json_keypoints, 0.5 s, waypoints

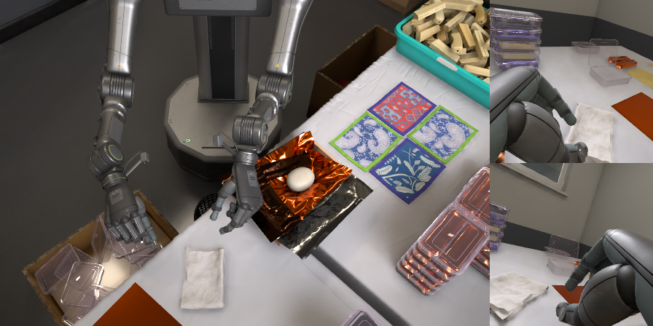R 912 -154 828, 53 48 -70, 76 10 64, 8, tips 18 37 148, 19 74 149, 7 52 88, -12 48 78, -25 46 71. L 878 22 861, 44 -56 -70, -84 -53 -10, 14, tips 18 -33 148, 18 -79 149, 8 -51 88, -12 -48 78, -25 -47 71. Camera 1337 61 1842, -55 2 -84, 1 100 2
{"right": {"points": [848.7, -211.1, 912.7, 901.2, -155.3, 819.3, 922.8, -152.5, 837.4], "thumb": [17.9, 36.9, 148.1], "index": [18.7, 74.0, 148.8], "middle": [7.2, 51.9, 88.4], "ring": [-11.7, 47.9, 78.5], "little": [-25.4, 46.5, 71.1]}, "left": {"points": [825.5, 89.9, 945.5, 863.4, 13.1, 859.8, 892.4, 31.3, 863.1], "thumb": [17.8, -32.8, 148.0], "index": [18.1, -78.8, 149.4], "middle": [7.7, -51.1, 88.0], "ring": [-11.6, -48.2, 78.3], "little": [-25.4, -46.6, 71.0]}}

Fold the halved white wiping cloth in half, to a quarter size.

{"right": {"points": [784.0, -209.8, 934.2, 838.8, -146.9, 846.7, 859.5, -143.6, 866.7], "thumb": [17.9, 36.2, 147.5], "index": [18.5, 74.7, 148.9], "middle": [7.1, 51.7, 88.9], "ring": [-11.8, 48.1, 79.3], "little": [-25.0, 46.3, 71.7]}, "left": {"points": [769.4, 136.0, 998.3, 822.1, 66.5, 914.2, 847.8, 88.6, 919.0], "thumb": [17.9, -32.3, 148.3], "index": [18.0, -78.4, 149.3], "middle": [7.6, -51.4, 88.1], "ring": [-11.6, -48.3, 77.9], "little": [-24.7, -46.8, 70.3]}}
